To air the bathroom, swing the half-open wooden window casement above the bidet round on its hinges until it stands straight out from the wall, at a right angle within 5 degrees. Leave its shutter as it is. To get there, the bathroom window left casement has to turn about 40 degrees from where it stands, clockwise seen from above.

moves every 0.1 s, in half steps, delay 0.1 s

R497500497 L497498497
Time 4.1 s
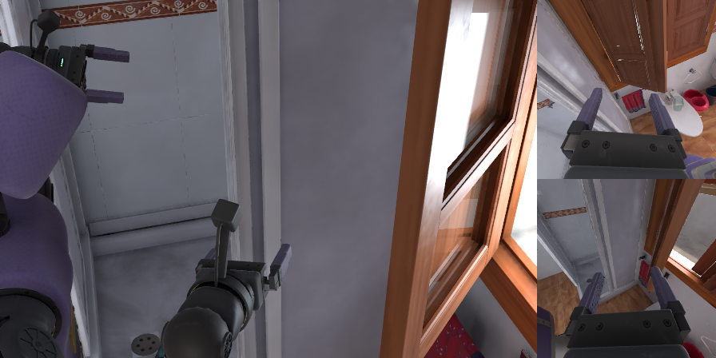C535 R491633411528519594596487474068e465671340 L441617494599515505498543410068e385662511

L510498499499504499500
L528498505497510497500
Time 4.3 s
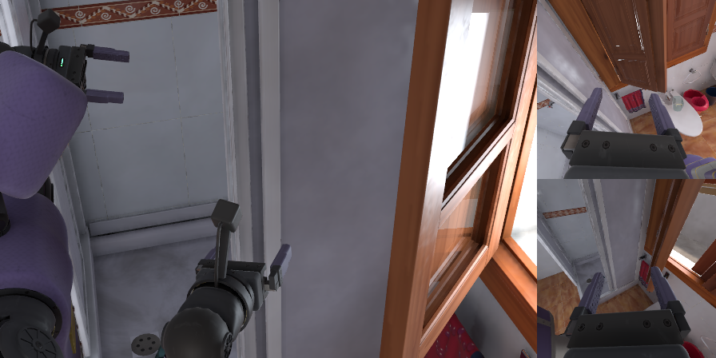C535 R491633411528519594596487474068e465671340 L442617494599515504497543410068e385661511

R499498499 L548500509497516497500
L560502511498522494500
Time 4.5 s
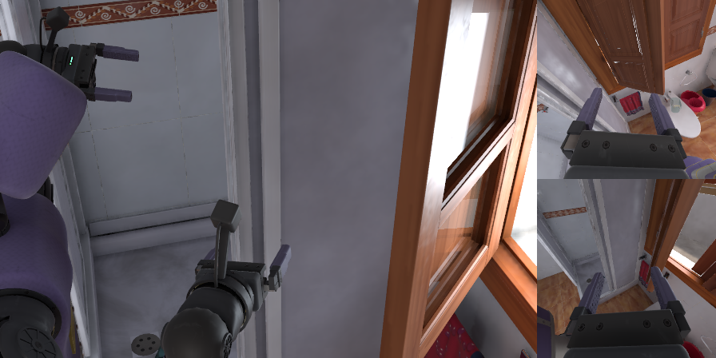C535 R491633411528519594596487474068e465671340 L446617495599515499493542410068e385662511

L570506513495524491500
L577510515494526490500
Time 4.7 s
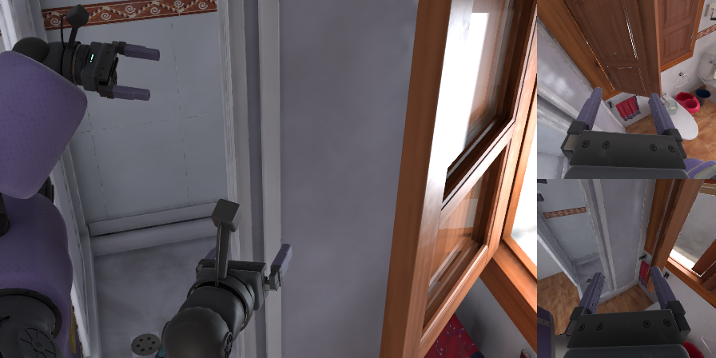C535 R492633411528519594596487474068e465671340 L454618497599512490486541410068e386663511

L580514512492526488500
L580520509491524487500
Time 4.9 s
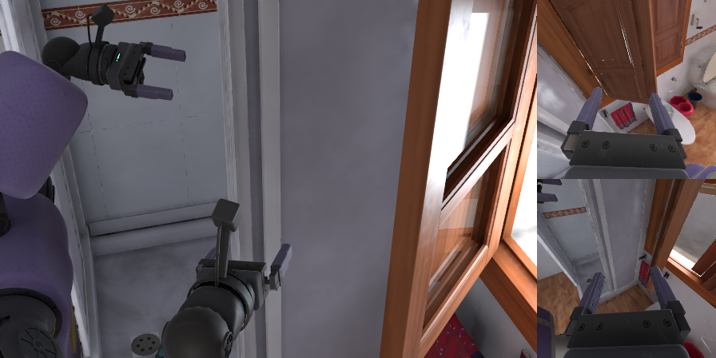C535 R492633411528519594596487474068e465671340 L463619499597508479478539411068e386662511

L578528506491520484500
L575534503488516481500
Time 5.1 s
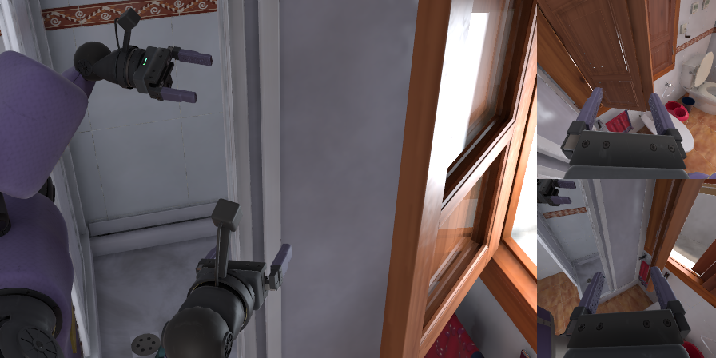C535 R492633411528519594596487474068e465671340 L473622500595503470471537412068e388661512

L570540497486510481500e517486507
L561546491484504482500
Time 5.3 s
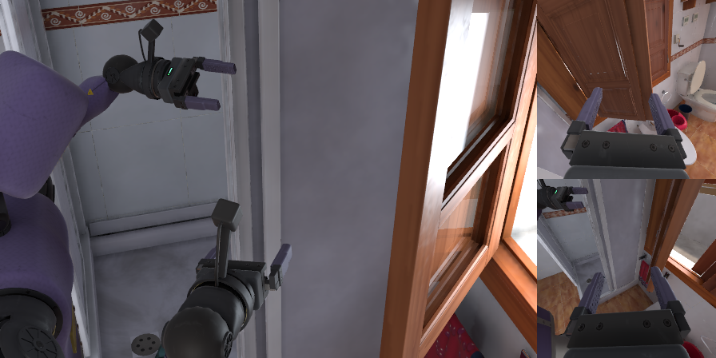C535 R492633411528519594596487474068e465671340 L481626500593494465469535412068e390660513

L555552483483496483500
L550556477483490483500
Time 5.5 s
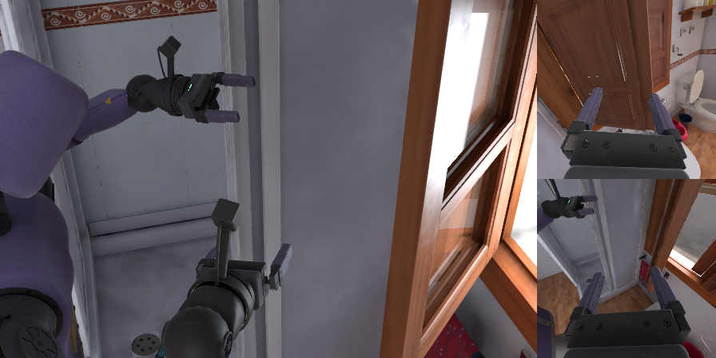C535 R492633411528519594596487474068e465671340 L488632499592486465470531410068e392660513

L546560467481486485500
L546560459481482488500
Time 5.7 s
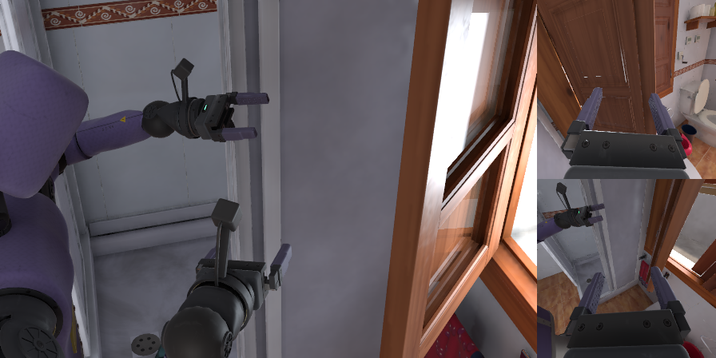C535 R492633411528519594596487474068e465671340 L494638497593477470476526406068e395664513

L547558450481478490500
L549558446482476492500
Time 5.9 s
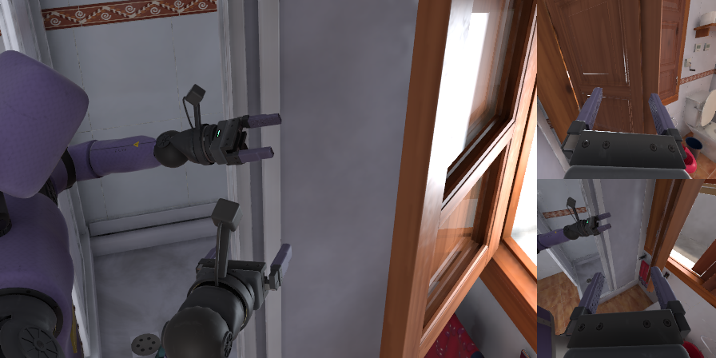C535 R492633411528519594596487474068e465671340 L500645492594471479485520403068e400670511

L549556441485474498500
L554552434484470503500
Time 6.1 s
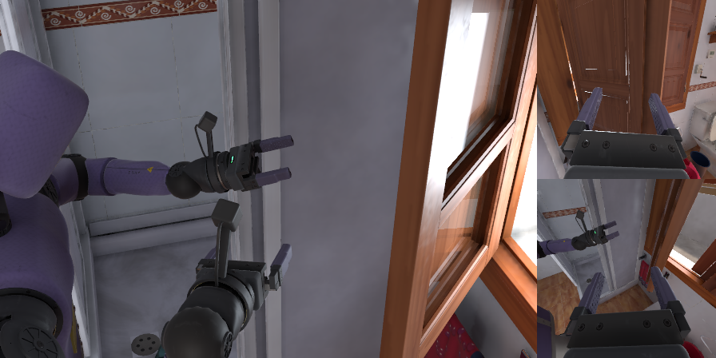C535 R492633411528519594596487474068e465671340 L506652486594467491495513401068e406674509

L555546430485468508500
L556542424488470511500
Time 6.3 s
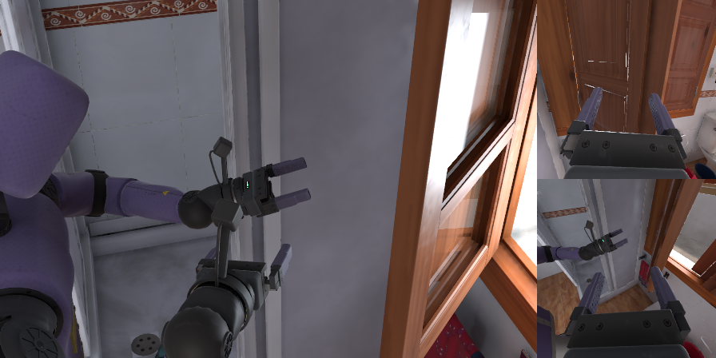C535 R492633411528519594596487474068e465671340 L512657479595469504507507401068e415679505

L554536422488470513500
L554532422489468515500
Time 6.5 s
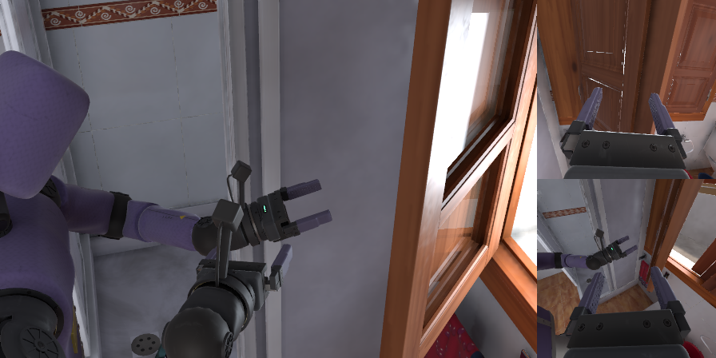C535 R492633411528519594596487474068e465671340 L519662471595473517518503402068e426686496

L551528425491470516500
L548526428489470518500
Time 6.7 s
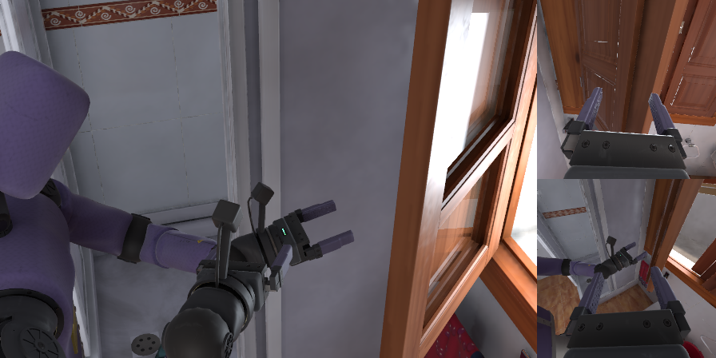C535 R492633411528519594596487474068e465671340 L525666463593480530530501405068e435689485

L545522436489472518500
L540518446491474516500
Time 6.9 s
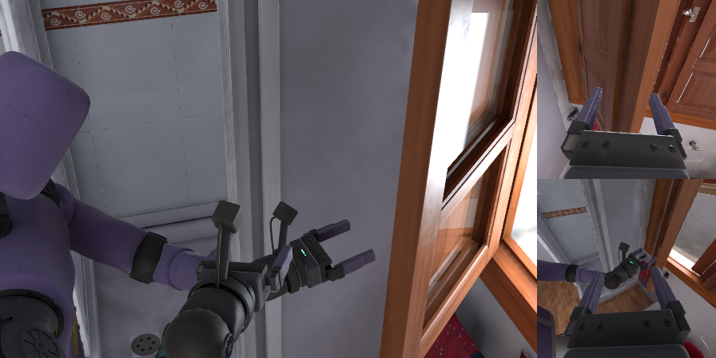C535 R492633411528519594596487474068e465671340 L531669455590487541541499409068e443689472

L532514458492476515500
L525510467494480514500
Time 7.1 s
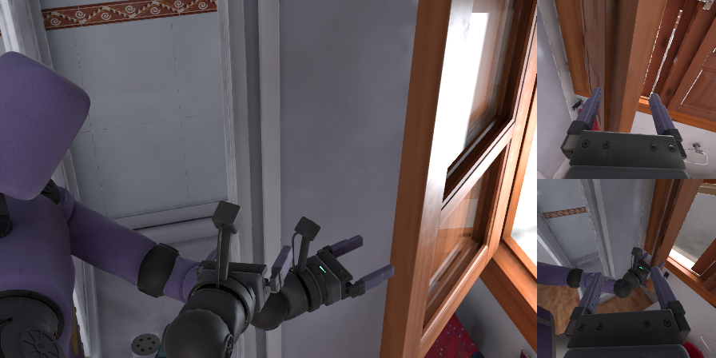C535 R492633410528519594596487474068e465671340 L536671450586494550550499414068e449686461

L511506479495488510500
L501500492
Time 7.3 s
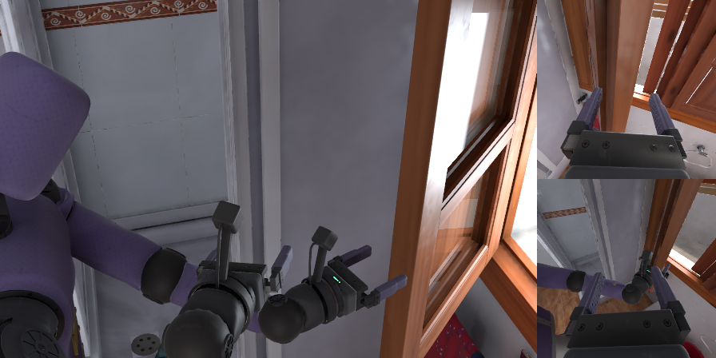C535 R492633410528519594596487474068e465671340 L539672446583499556556500417068e453681453

hold
hold
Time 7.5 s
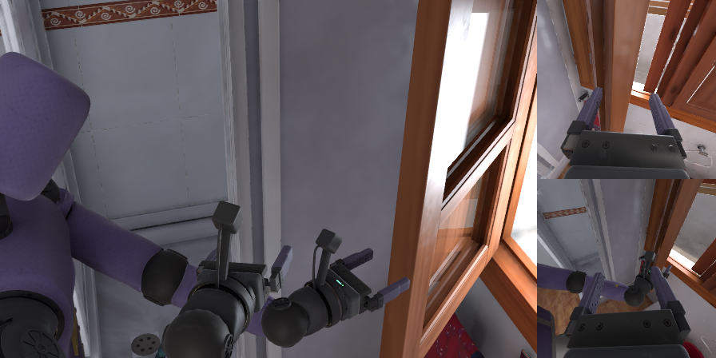C535 R492633411528519594596487474068e465671340 L539672446582500557557500418068e454680451

hold
hold
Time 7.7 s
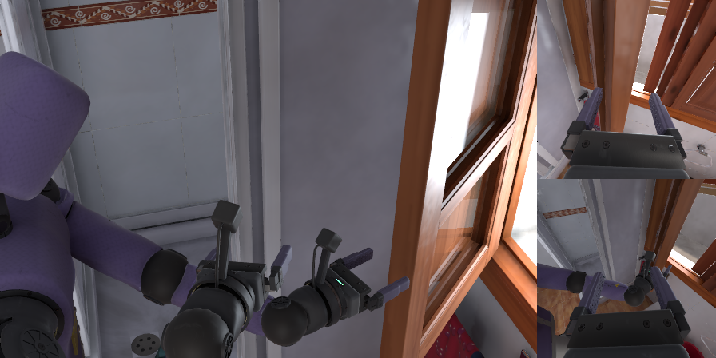C535 R492633411528519594596487474068e465671340 L539672446582500557557500418068e454680451

hold
L493496504
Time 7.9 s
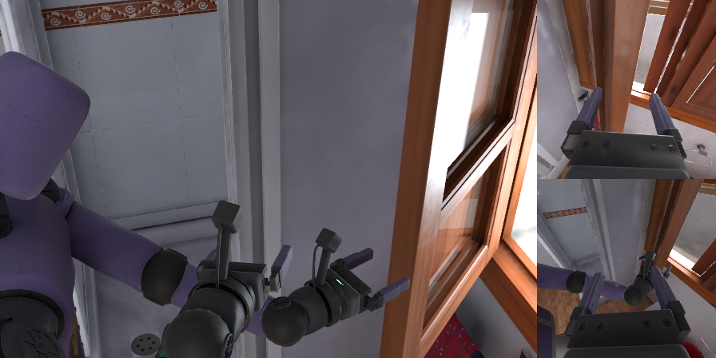C535 R492633411528519594596487474068e465671340 L539672446582500557557500418068e454680451

hold
L493498504
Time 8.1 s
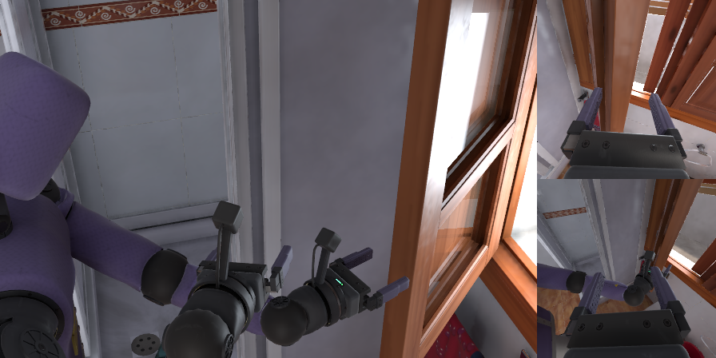C535 R492633411528519594596487474068e465671340 L539672446582500557557500418068e454680451

L494498502
hold
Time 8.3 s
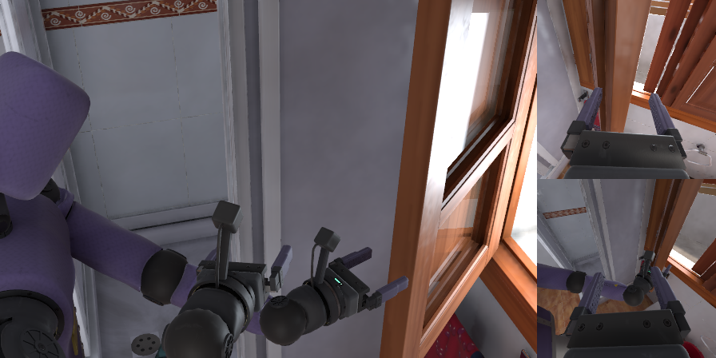C535 R492633411528519594596487474068e465671340 L539672446582500557557500418068e454680451

L497498503
L506498513
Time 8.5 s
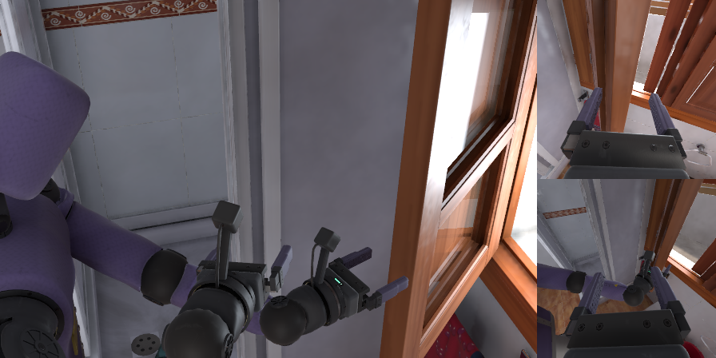C535 R492633411528519594596487474068e465671340 L539672446582500557557500418068e454680451

L521498527
L532498539
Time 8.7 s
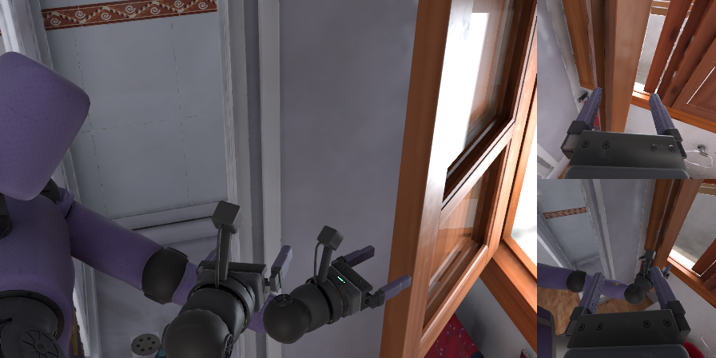C535 R492633411528519594596487474068e465671340 L541672448582500557557500418068e454680451

L537498545
L532498539
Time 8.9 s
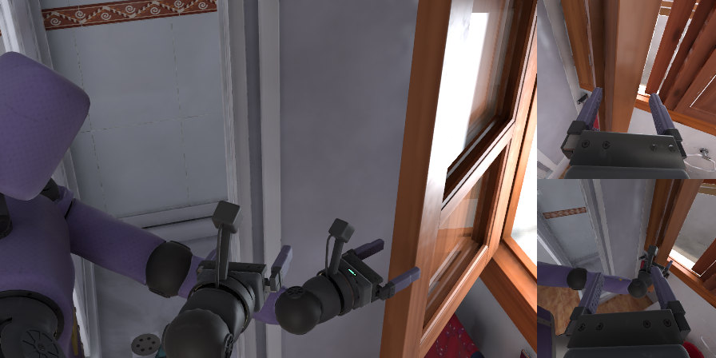C535 R492633411528519594596487474068e465671340 L545672452582500557557500418068e456677452

L520496528
L509496516
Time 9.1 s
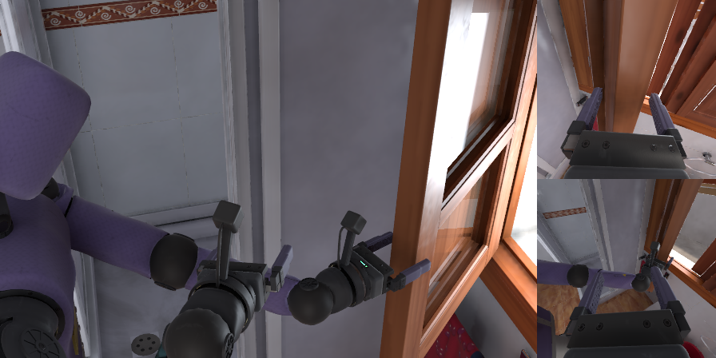C535 R492633411528519594596487474068e465671340 L549672456582500557557500418068e458673452

L501496510500500500460
L497498505500500500460
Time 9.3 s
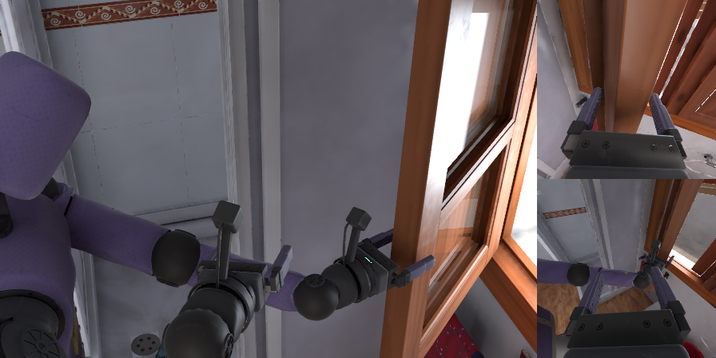C535 R492633411528519594596487474068e465671340 L551672457582500557557500418068e459671451

L494498505500500500460
L488498508500502500490
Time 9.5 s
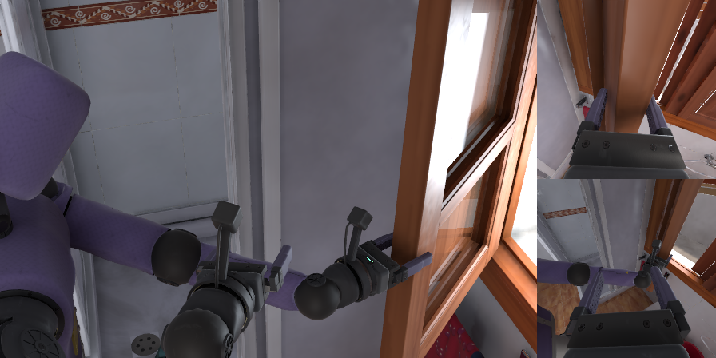C535 R492633411528519594596487474068e465671340 L551672457582500557557500418053e459671451

L478498514500506500490
L460498527500512500490
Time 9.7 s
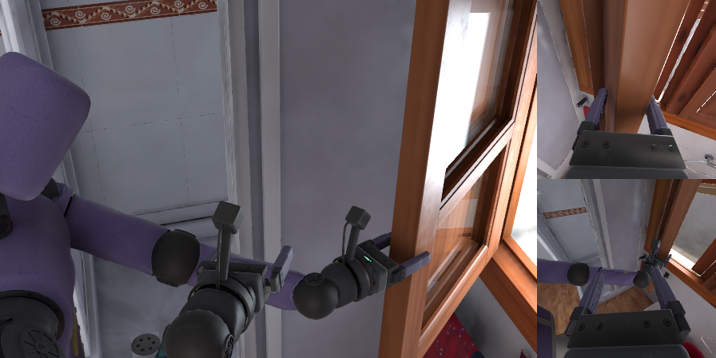C535 R492633410528519594596487474068e465671340 L550672458582500557557500418053e458672452

L447498539500516500500
L437498553500520500500
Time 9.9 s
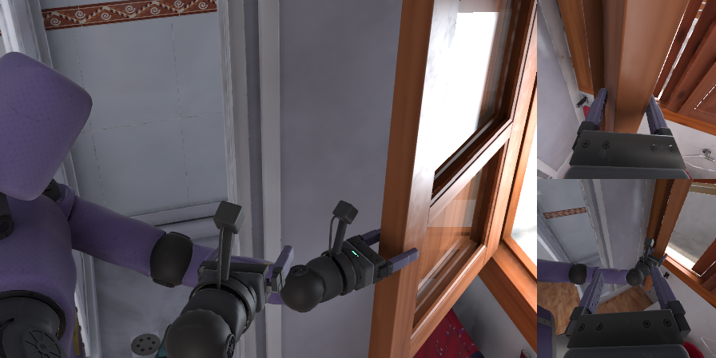C535 R492633411528519594596487474068e465671340 L545672461585500553553500415052e455678459

L434498561499524499500
L434498567500526497500
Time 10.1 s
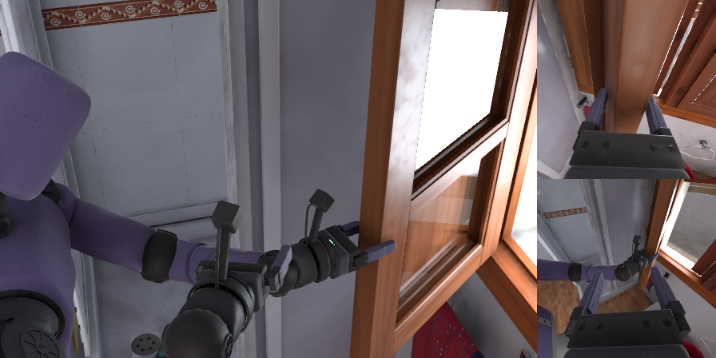C535 R492633411528519594596487474068e465671340 L537672467589501546546500411052e449685468

L436498573501524499500
L440498577500524500500
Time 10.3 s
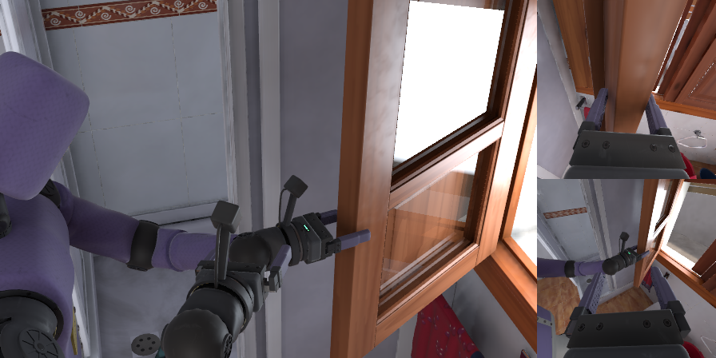C535 R491633411528519594596487474068e465671340 L529672473593500537537500407052e440688479

L444498579500524500500
L447498582501524499500
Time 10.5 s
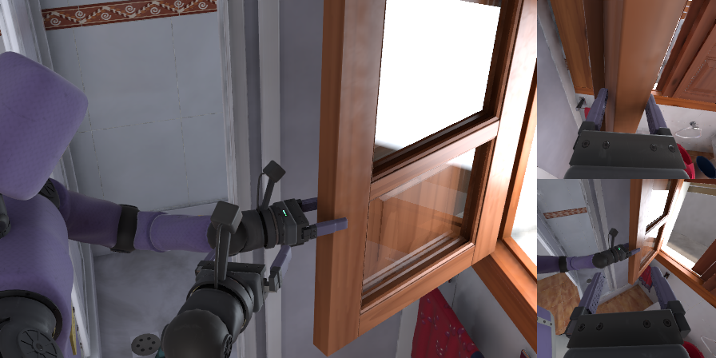C535 R491633410528519594596487474068e465671340 L522672481596501528528500404052e431688490

L450498585501524499500
L454498586500524500500
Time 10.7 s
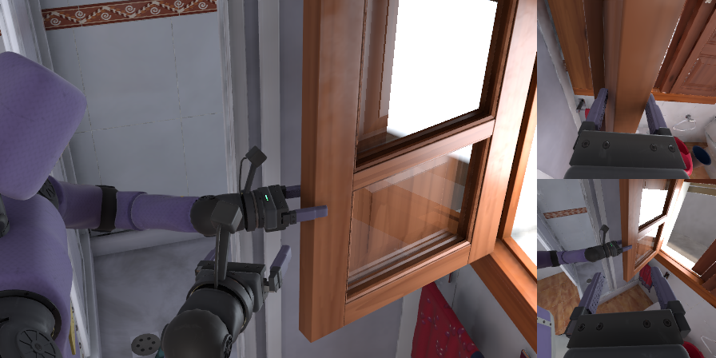C535 R491633411528519594596487474068e465671340 L516672490598500519519500402052e421684500

L459498587500522500500
L467498583500522500500
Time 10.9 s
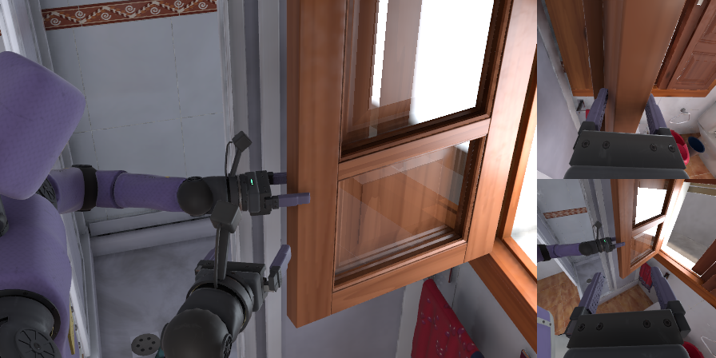C535 R491633411528519594596487474068e465671340 L510672499600500510510500400052e411678507

L471498576500520500500
L479498567500516500500
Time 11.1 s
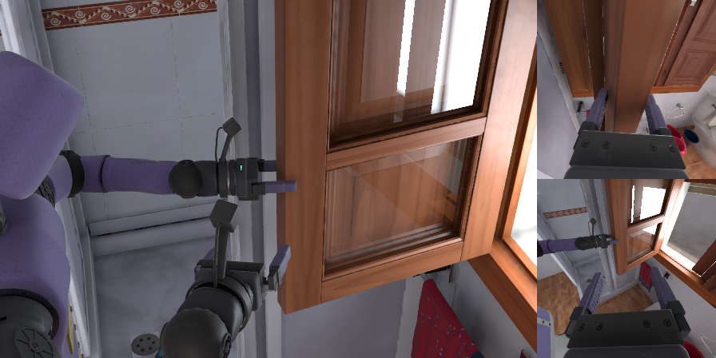C535 R491633411528519594596487474068e465671340 L506672508600500501501500400052e404672510

L484498554500514500500
L492498536500512500500
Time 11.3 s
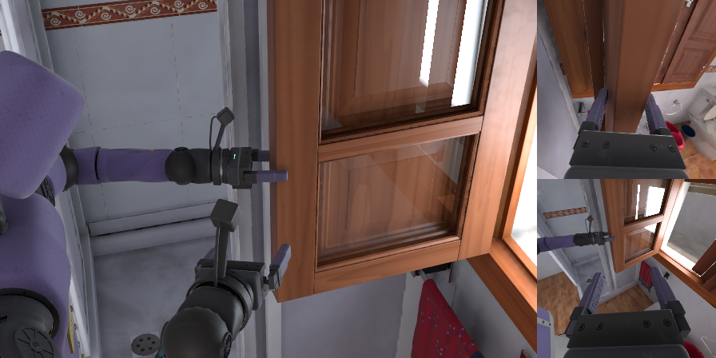C535 R491633411528519594596487474068e465671340 L503672515600500496496500400051e401670511

L497498521
L502498509
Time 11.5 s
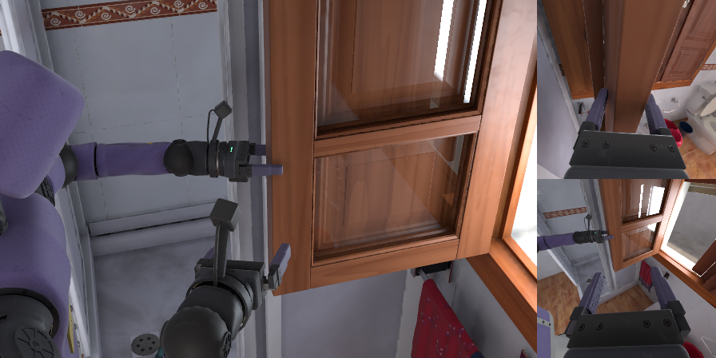C535 R491633411528519594596487474068e465671340 L502672518600500492492500400052e400669511

R500500497 L504498502500502500500
hold
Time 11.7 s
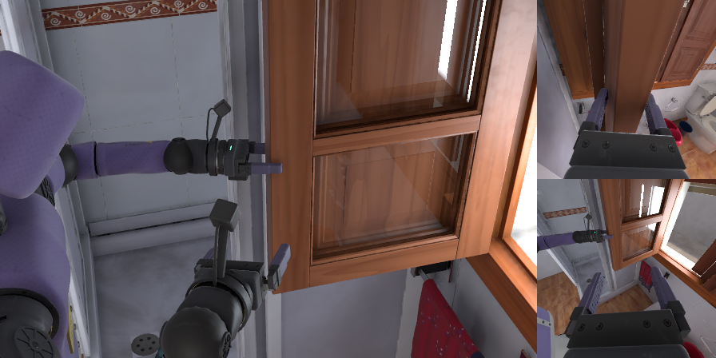C535 R491633411528519594596487474068e465671340 L501672519600500492492500400051e400668512

hold
L501500499500500500500
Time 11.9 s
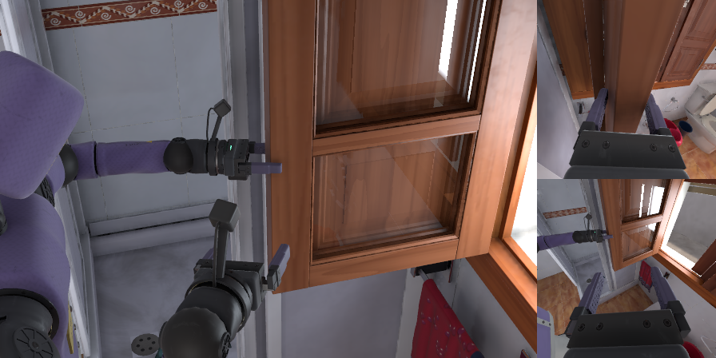C535 R491633411528519594596487474068e465671340 L501672519600500492492500400051e400668512

hold
hold
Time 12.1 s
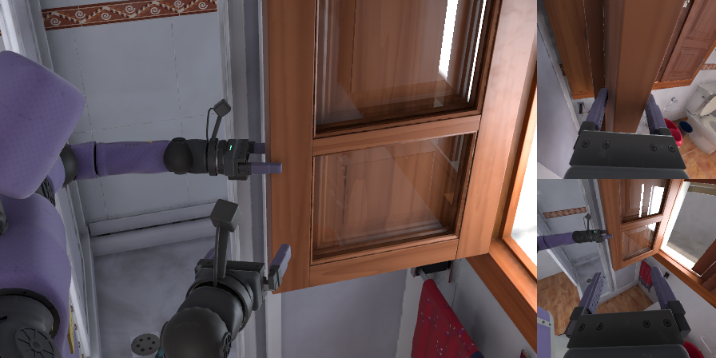C535 R491633411528519594596487474068e465671340 L501672519600500492492500400051e400668512

hold
L499498499500500500500
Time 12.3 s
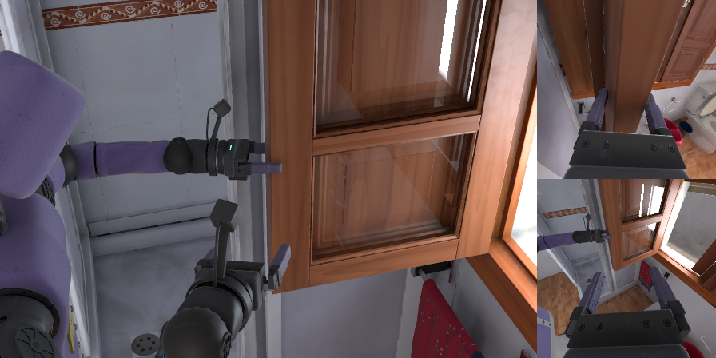C535 R491633411528519594596487474068e465671340 L501672519600500492492500400051e400668512

hold
hold
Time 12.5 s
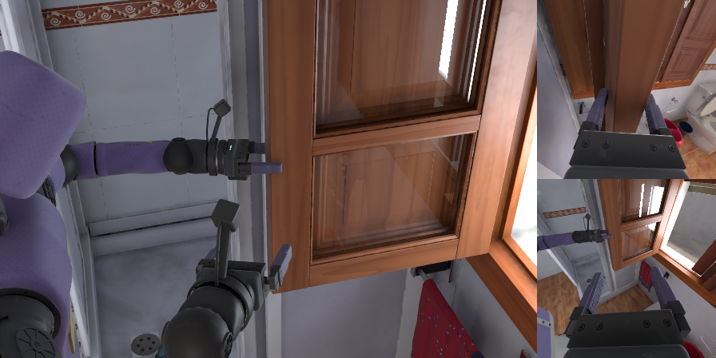C535 R492633411528519594596487474068e465671340 L501672519600500492492500400051e399668512

hold
hold
